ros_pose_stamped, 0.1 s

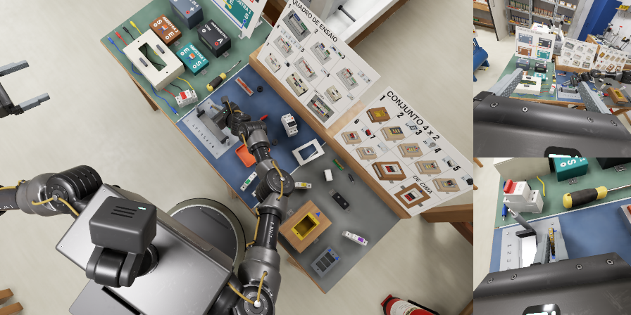R 572 211 904, 18 72 -67, 97 -25 0, 11. L 236 551 1363, 90 -33 -29, -34 -94 0, 110. Base. Camera 218 -131 2184, 17 12 -98, 55 -83 0
right_pose: {position: {x: 0.5720, y: 0.2107, z: 0.9041}, orientation: {x: -0.722, y: -0.560, z: -0.321, w: 0.249}}
right_gripper: {position: 0.0107}
left_pose: {position: {x: 0.2358, y: 0.5514, z: 1.3634}, orientation: {x: 0.791, y: -0.141, z: 0.586, w: 0.104}}
left_gripper: {position: 0.1100}
base: {forward: 0.0000, left: 0.0000, turn_left: 0.000}

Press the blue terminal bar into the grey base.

right_pose: {position: {x: 0.5721, y: 0.2107, z: 0.8983}, orientation: {x: -0.720, y: -0.561, z: -0.324, w: 0.249}}
right_gripper: {position: 0.0000}
left_pose: {position: {x: 0.2357, y: 0.5515, z: 1.3633}, orientation: {x: 0.791, y: -0.141, z: 0.586, w: 0.104}}
